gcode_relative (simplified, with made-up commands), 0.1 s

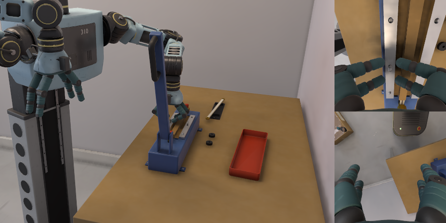R 329 -262 304, 0 0 -100, 0 100 0, 112, tips 19 -66 131, 19 66 131, -19 66 131, -19 -66 131. L 353 232 81, 0 0 -100, 94 33 0, 17, tips 19 17 109, 19 -16 109, -19 -17 109, -19 16 109. Base. Camera 1034 -813 640, -51 77 -38, 82 57 3

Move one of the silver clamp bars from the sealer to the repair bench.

T2 G91 G1 X-0.2 Y0.1 Z-3.2 A0.0 B0.0 C0.0 S16.5
